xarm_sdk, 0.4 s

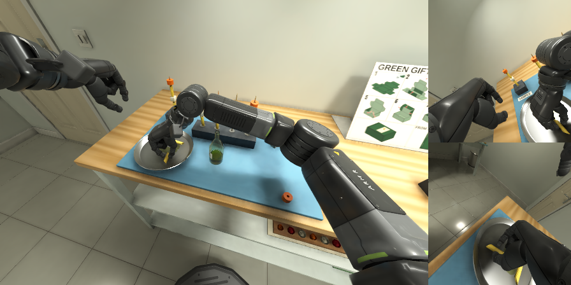R 500 99 35, -6 1 -100, 23 97 0, 3, tips 15 33 124, 16 59 124, 7 44 73, -10 41 65, -22 39 59. L 521 173 225, 34 -6 -94, -90 27 -34, 10, tips 15 -29 125, 15 -64 126, 6 -44 74, -10 -40 66, -22 -39 59. Base. Head -8 35. Camera 162 -11 409, 71 -11 -70, -14 -99 2
right.set_servo_cartesian([499.6, 99.4, 35.2, -179.9, -3.7, 166.8])
right.set_gripper_position(28)
right.move_thumb(15.5, 33.0, 123.6)
right.move_index(16.0, 58.8, 124.2)
right.move_middle(6.5, 43.6, 73.3)
right.move_ring(-9.8, 40.7, 65.2)
right.move_little(-21.5, 39.3, 59.1)
left.set_servo_cartesian([520.7, 173.2, 224.6, -160.1, 2.2, -105.8])
left.set_gripper_position(88)
left.move_thumb(14.5, -29.0, 124.5)
left.move_index(15.1, -64.1, 125.8)
left.move_middle(5.9, -43.8, 74.2)
left.move_ring(-9.5, -40.0, 65.9)
left.move_little(-21.5, -39.0, 59.3)
base.move(0.0, 0.0, 0.0)
head.move(-7.9, 35.0)

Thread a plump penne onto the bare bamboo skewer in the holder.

right.set_servo_cartesian([499.3, 99.4, 28.0, -179.9, -3.6, 166.8])
right.set_gripper_position(92)
right.move_thumb(14.8, 28.2, 124.6)
right.move_index(14.7, 65.9, 126.1)
right.move_middle(6.5, 43.6, 74.3)
right.move_ring(-9.8, 40.7, 66.2)
right.move_little(-21.5, 39.3, 60.1)
left.set_servo_cartesian([520.6, 173.2, 224.7, -160.1, 2.2, -105.8])
left.set_gripper_position(91)
left.move_thumb(14.6, -28.7, 124.5)
left.move_index(14.9, -64.5, 125.8)
left.move_middle(5.7, -43.8, 74.2)
left.move_ring(-9.5, -40.1, 65.3)
left.move_little(-21.4, -39.0, 59.3)
